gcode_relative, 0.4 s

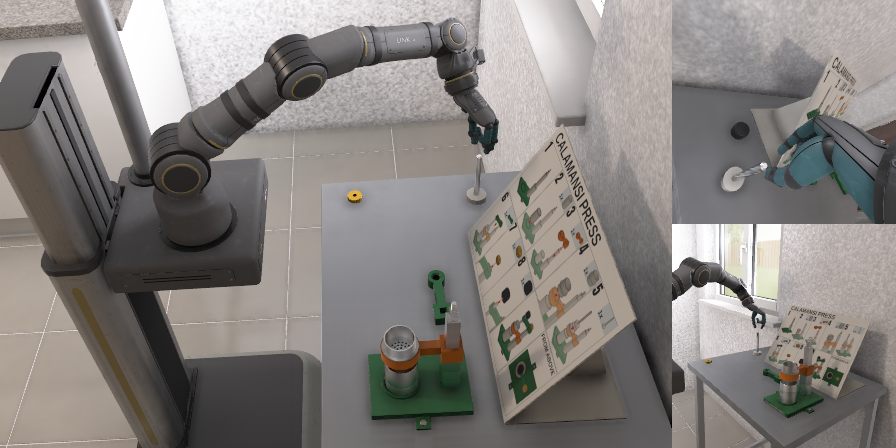R 611 122 968, 0 0 -100, 50 -87 0, 13, tips 13 21 105, 13 57 105, 5 37 62. Base. Camera 383 -985 1896, -4 70 -71, 100 -1 -8

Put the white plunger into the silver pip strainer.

G91 G1 X-0.5 Y0.5 Z-32.8 A0.0 B0.0 C0.0 S13.0
